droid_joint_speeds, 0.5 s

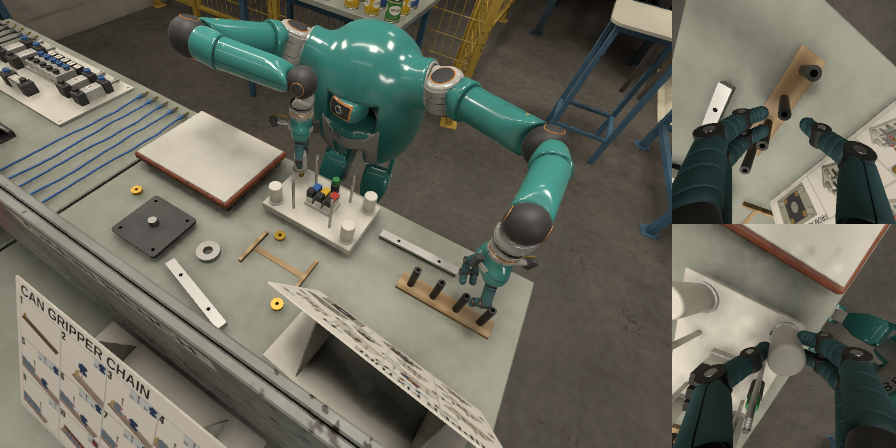R joints 122 56 -79 126 -75 84 75, 355 -65 97, 0 -2 -100, -93 -37 1, 26, tips 0 -22 144, 12 22 146, -12 22 146. L joints 98 82 -65 71 -84 97 35, 562 458 109, 0 0 -100, 93 37 0, 34, tips 0 26 145, 12 -25 147, -12 -25 147. Torso joints 409. Base. Camera 1024 277 765, -59 -19 -79, -40 91 8

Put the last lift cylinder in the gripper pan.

[-0.02, -0.05, -0.01, -0.06, -0.01, -0.01, -0.02, 0.91, 0.000, 0.000, 0.000, 0.000, 0.000, 0.000, 0.000, 0.000, 0.000, 0.00, 0.00, 0.00, 0.00, 0.00, 0.00, 0.00, 0.73, 0.000, 0.000, 0.000, 0.000, 0.000, 0.000, 0.000, 0.000, 0.000, 0.000, 0.000, 0.000, 0.000]
